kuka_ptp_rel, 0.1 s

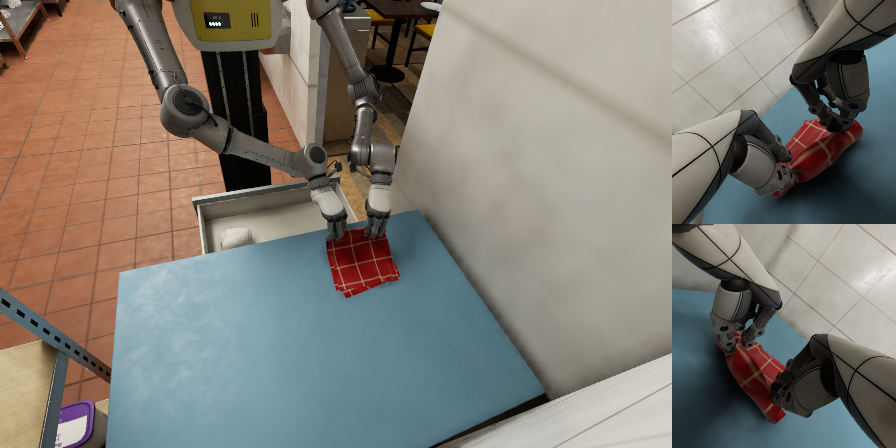R joints 56 4 -94 63 2 -61 104, 663 152 912, 26 3 -97, 96 11 26, 0, tips 17 42 134, 26 56 136, 7 57 136, -12 51 131. L joints 17 31 -29 89 28 -38 9, 686 251 913, 24 -10 -97, -89 39 -26, 0, tips 17 -39 134, 25 -55 136, 6 -55 137, -12 -52 131. Torso joints 931. Base. Camera 1196 -134 1642, -59 31 -75, 36 93 10

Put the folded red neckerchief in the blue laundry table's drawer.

R: PTP_REL {A1 0.30, A2 0.55, A3 0.40, A4 1.38, A5 0.71, A6 -0.80, A7 -0.71}
L: PTP_REL {A1 -0.02, A2 0.19, A3 0.08, A4 0.90, A5 -0.13, A6 -1.00, A7 0.44}
